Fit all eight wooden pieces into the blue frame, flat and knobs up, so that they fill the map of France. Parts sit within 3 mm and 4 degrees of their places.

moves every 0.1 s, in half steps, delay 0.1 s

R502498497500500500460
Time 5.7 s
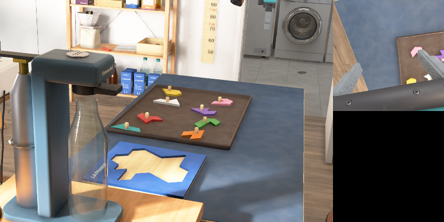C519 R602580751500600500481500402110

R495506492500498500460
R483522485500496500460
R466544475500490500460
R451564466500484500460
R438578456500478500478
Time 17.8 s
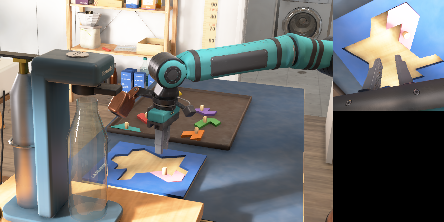C519 R501639577498600502464501407027

R484496632501446498500
R484496632501444498500
R484496632501444498500
R483496634501446498500
R483498634498446499500
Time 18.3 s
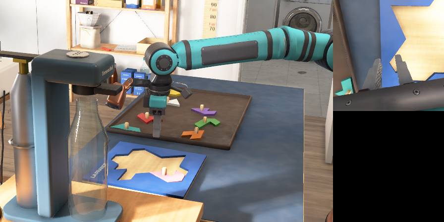C519 R497639605498600502505502400027

R483498634498446499500
R484496632500446500500
R482496631501446498500
R484496632501444498500
R483498634501444498500
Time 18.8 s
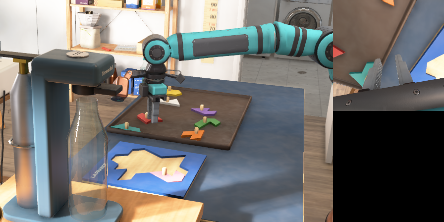C519 R493639634499600501545501411027

R484498632500446500500
R484498628500446500500
R485504615498452499500
R487510599501458498500
R491518574500470500500
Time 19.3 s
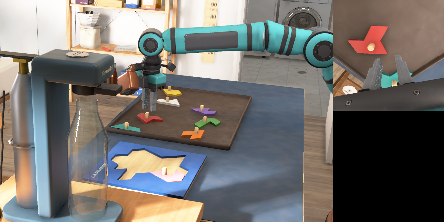C519 R489640660500600500575500434027

R495520548500480500500
R499514525500490500500
R501506510
hold
hold
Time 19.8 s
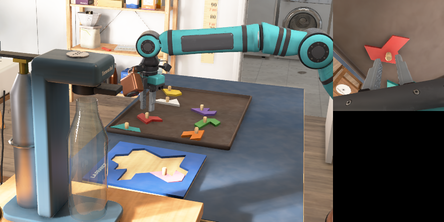C519 R488643667500600500581500442027

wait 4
R501498498
hold
hold
hold
R502512501
R502526501
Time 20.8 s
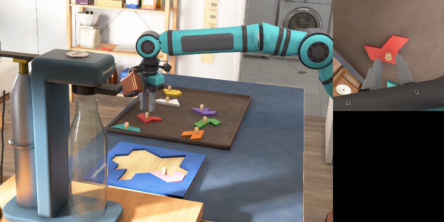C519 R488644666500600500581500442027

R502534501
R503530499
R503520499
R503512499
hold
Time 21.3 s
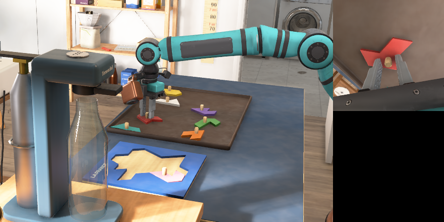C519 R488650666500600500581500442027

hold
hold
R502496501500500500473
hold
hold
hold
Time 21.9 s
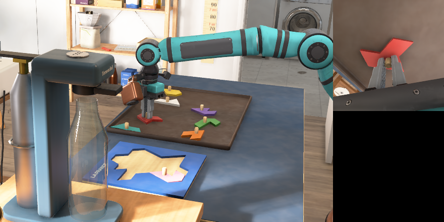C519 R488651666500600500581500442012

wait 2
R502474501
R500450496
R499430474500508500500
R495432446500518500500
R492448409500538500500
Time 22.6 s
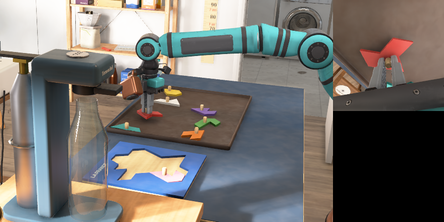C519 R488643664500600500580500440012

R485468384500554500500
R486484368500570500500
R483492364500578500500
R484496362499582502500
R484496362499584502500
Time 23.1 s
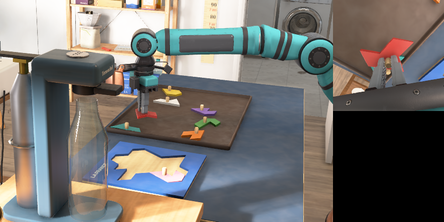C519 R484637638500600500544500410012

R486498364499584502500
R485498365500584500500
R485496365500584500500
R486496364500584500500
R486498364500584500500
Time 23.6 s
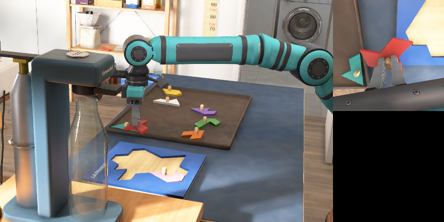C519 R480637608500600500481500402012

R486500368499584502500
R486504380500580500500
R490508396500572500500
R493514421500554500500
R496518449500536500500
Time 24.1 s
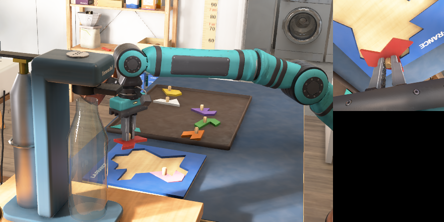C519 R477639581500600501429501429012

R499514474499520502500
R501506491
hold
hold
hold
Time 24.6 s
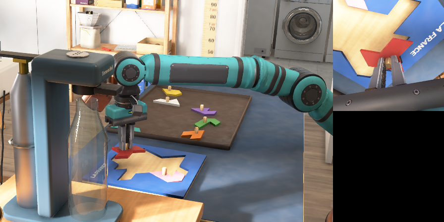C519 R477641576499600500421500439012

hold
hold
R502496504
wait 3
R503510502
R503522502500502500500
R503530502
